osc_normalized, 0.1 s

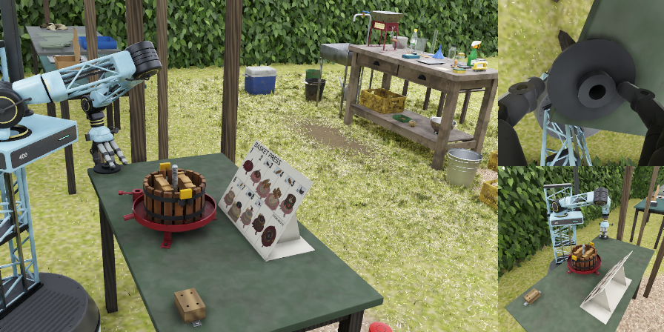R 95 497 18, 19 -8 -98, 89 -40 21, 93, tips 0 -59 175, 30 124 157, 0 58 178, -30 121 160. Base. Camera 1347 -1261 909, -28 88 -38, 94 33 6

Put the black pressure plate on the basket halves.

[0.000, 0.004, -0.005, 0.000, 0.000, 0.000, 0.00, 0.000, 0.000, 0.000, 0.000, 0.000, 0.000, 0.000, 0.000, 0.000, 0.000, 0.000, 0.000, 0.000, 0.000, 0.000]
